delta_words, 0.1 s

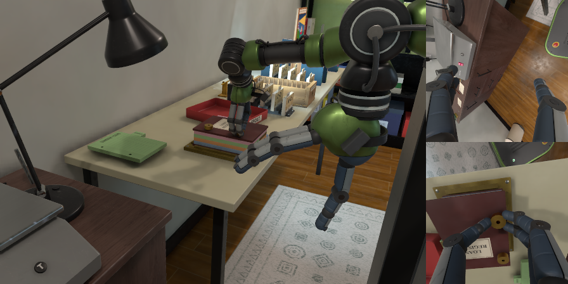R 95 393 1039, 1 100 -1, -46 0 -89, 17, tips 0 -17 145, 12 17 146, -12 17 146. L 109 260 448, -59 81 6, 81 59 -6, 126, tips 0 75 145, 12 -74 147, -12 -74 147. Base. Camera 1286, 1 39 92, 100 -3 0

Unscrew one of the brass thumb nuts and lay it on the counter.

R left 1 up 1 ccw 34 close 15t500509497i500493497m500494498 L right 0 B500500500
